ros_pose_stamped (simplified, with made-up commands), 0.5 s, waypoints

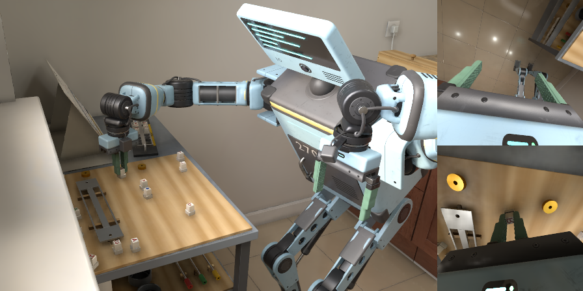R 616 -348 39, 1 1 -100, -98 -21 -1, 15. L 420 323 229, 0 0 -100, 0 -100 0, 110. Base. Camera 1058 786 697, -52 -73 -43, -82 57 3
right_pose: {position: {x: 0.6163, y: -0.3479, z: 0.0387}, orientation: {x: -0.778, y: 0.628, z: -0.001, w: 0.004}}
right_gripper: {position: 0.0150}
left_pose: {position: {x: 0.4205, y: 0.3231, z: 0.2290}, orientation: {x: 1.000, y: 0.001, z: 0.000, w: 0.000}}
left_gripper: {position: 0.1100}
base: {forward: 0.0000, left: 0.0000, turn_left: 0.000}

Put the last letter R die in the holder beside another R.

right_pose: {position: {x: 0.6063, y: -0.3613, z: 0.0776}, orientation: {x: -0.768, y: 0.641, z: -0.002, w: 0.005}}
right_gripper: {position: 0.0000}
base: {forward: 0.0001, left: -0.0002, turn_left: 0.000}
